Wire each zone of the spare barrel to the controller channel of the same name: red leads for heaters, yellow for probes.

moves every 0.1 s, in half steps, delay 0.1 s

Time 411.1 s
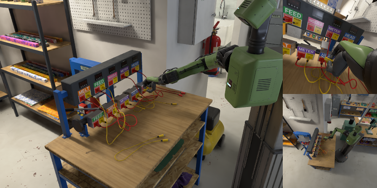C528 R504671590456589511445463575000t519536606i519556608m507545563r490544555e604634606

R486464550486554512500
R485468549483554509500
R483472548481552508500
R480474545479550507500
R476478540477550507500
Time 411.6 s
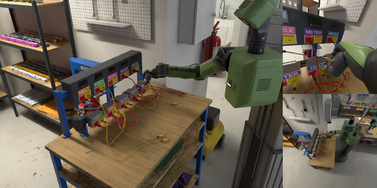C528 R499663602456588519490474596000t519536606i519556608m507545563r490544555e592646597

R473482535474548505500
R470484532470548502500
R467486530469546501500
R463490527467544500500
R462494529467540497500
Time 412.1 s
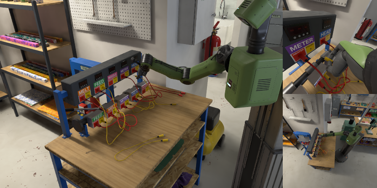C528 R491659611461591513533501594000t519536606i519556608m507545563r490544555e571647586

R465496526469530494500
R471498521472522491500
R477498513476516492500
R484498505479510494500
R490498500488506496500t502523485i506477480
